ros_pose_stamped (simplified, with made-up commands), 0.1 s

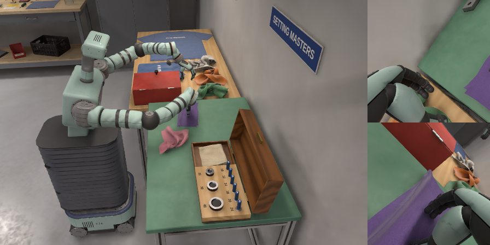R 626 7 863, 1 1 -100, 10 99 1, 48, tips 12 9 104, 18 69 105, 4 70 105. L 642 172 1002, 0 0 -100, -97 25 0, 39, tips 12 -13 105, 18 -66 105, 3 -65 105. Base. Camera 482 -1397 1847, 7 80 -60, 100 -10 -2
right_pose: {position: {x: 0.6263, y: 0.0075, z: 0.8628}, orientation: {x: 0.053, y: 0.999, z: 0.005, w: 0.003}}
right_gripper: {position: 0.0480}
right_thumb: {thumb_x: 0.0121, thumb_y: 0.0089, thumb_z: 0.1045}
right_index: {index_x: 0.0180, index_y: 0.0691, index_z: 0.1052}
right_middle: {middle_x: 0.0037, middle_y: 0.0700, middle_z: 0.1051}
left_pose: {position: {x: 0.6419, y: 0.1719, z: 1.0018}, orientation: {x: -0.613, y: 0.790, z: -0.001, w: 0.002}}
left_gripper: {position: 0.0395}
left_thumb: {thumb_x: 0.0124, thumb_y: -0.0134, thumb_z: 0.1047}
left_index: {index_x: 0.0178, index_y: -0.0657, index_z: 0.1054}
left_middle: {middle_x: 0.0033, middle_y: -0.0653, middle_z: 0.1052}
base: {forward: 0.0000, left: 0.0000, turn_left: 0.000}

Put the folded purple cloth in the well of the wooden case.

right_pose: {position: {x: 0.6265, y: 0.0076, z: 0.8595}, orientation: {x: 0.053, y: 0.999, z: 0.006, w: 0.002}}
right_gripper: {position: 0.0476}
right_thumb: {thumb_x: 0.0125, thumb_y: 0.0090, thumb_z: 0.1045}
right_index: {index_x: 0.0180, index_y: 0.0693, index_z: 0.1052}
right_middle: {middle_x: 0.0037, middle_y: 0.0698, middle_z: 0.1051}
left_pose: {position: {x: 0.6421, y: 0.1719, z: 1.0015}, orientation: {x: -0.613, y: 0.790, z: -0.001, w: 0.002}}
left_gripper: {position: 0.0398}
left_thumb: {thumb_x: 0.0124, thumb_y: -0.0135, thumb_z: 0.1047}
left_middle: {middle_x: 0.0033, middle_y: -0.0654, middle_z: 0.1052}
